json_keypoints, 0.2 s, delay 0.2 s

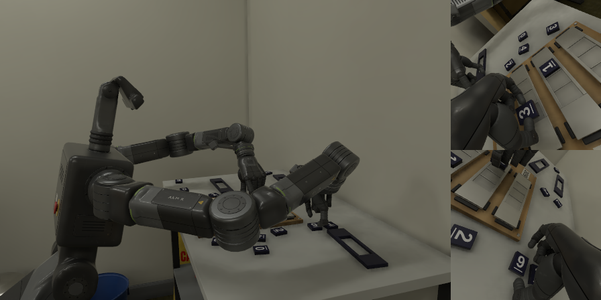R 584 -384 22, 0 0 -100, 34 94 0, 37, tips 15 11 113, 15 83 114, 6 44 74, -10 41 66, -21 40 59. L 495 -170 38, 0 1 -100, 20 98 1, 15, tips 17 -26 107, 17 -66 109, 6 -45 63, -10 -42 56, -22 -41 51. Base. Camera -47 -1084 404, 45 87 -19, 89 -46 -3
{"right": {"points": [584.1, -383.4, 141.9, 574.8, -410.5, 21.9, 594.0, -356.5, 21.9], "thumb": [15.4, 11.0, 112.8], "index": [14.9, 83.1, 114.5], "middle": [6.4, 43.5, 73.9], "ring": [-10.4, 40.6, 65.7], "little": [-21.4, 39.6, 59.1]}, "left": {"points": [495.3, -170.4, 158.5, 498.5, -152.7, 38.6, 491.6, -186.7, 38.4], "thumb": [17.4, -25.8, 107.1], "index": [17.2, -66.0, 108.6], "middle": [6.2, -45.0, 62.7], "ring": [-9.7, -42.5, 56.1], "little": [-21.8, -41.4, 51.4]}, "base": [0.0, 0.0, 0.000]}

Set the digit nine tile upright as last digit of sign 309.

{"right": {"points": [584.8, -383.8, 125.0, 576.6, -407.3, 5.0, 593.4, -360.3, 5.0], "thumb": [16.5, 16.0, 106.8], "index": [15.9, 78.1, 107.5], "middle": [6.4, 43.1, 73.8], "ring": [-10.4, 40.6, 65.2], "little": [-21.8, 39.6, 58.5]}, "left": {"points": [495.6, -170.1, 144.9, 497.1, -160.4, 24.9, 493.0, -179.9, 24.9], "thumb": [17.6, -36.7, 102.2], "index": [19.1, -53.9, 103.3], "middle": [6.1, -45.0, 62.6], "ring": [-9.8, -42.6, 55.7], "little": [-21.6, -41.4, 51.5]}, "base": [0.0, 0.1, 0.000]}
